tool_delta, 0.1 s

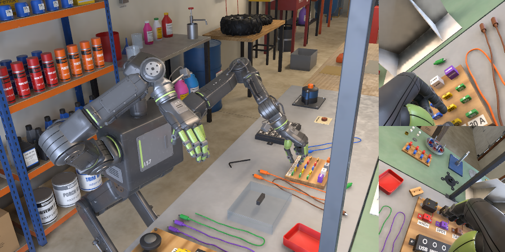R -27 491 883, 0 100 0, 72 0 -70, 96, tips 15 -12 123, 21 106 124, 4 106 125, -13 107 122, -28 104 102. L 361 756 1219, 6 100 -2, -88 6 47, 5, tips 15 -32 124, 15 -61 125, 6 -44 74, -10 -40 66, -21 -39 60. Base. Camera 1676, -2 44 90, 100 5 0

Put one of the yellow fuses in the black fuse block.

R500500500 L500500501500500500501t500500500i499500500m500500499r500500500l500500500 B500500500
